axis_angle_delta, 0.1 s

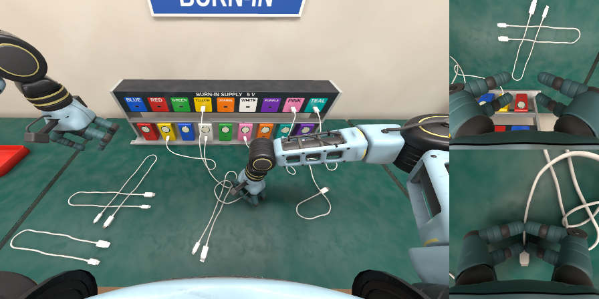R 353 -78 -5, -7 8 -99, 76 65 0, 0, tips 19 -6 109, 19 7 109, -19 8 110, -19 -8 110. L 400 347 211, 0 0 -100, -1 100 0, 34, tips 19 25 110, 19 -25 109, -19 -25 109, -19 25 110. Base. Head 0 50. Camera 130 1 521, 64 0 -77, 0 -100 0

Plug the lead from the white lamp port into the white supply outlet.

right position: 0.0 0.0 0.0; thumb: 0.0 0.3 -0.2; index: 0.0 -0.5 -0.3; middle: 0.0 -0.5 -0.3; ring: 0.0 0.5 -0.3
left gripper: 3.4; thumb: 0.0 0.0 0.0; index: 0.0 0.0 0.0; middle: 0.0 0.0 0.0; ring: 0.0 0.0 0.0
base: 0.0 0.0 0.0
head: -0.1 0.0
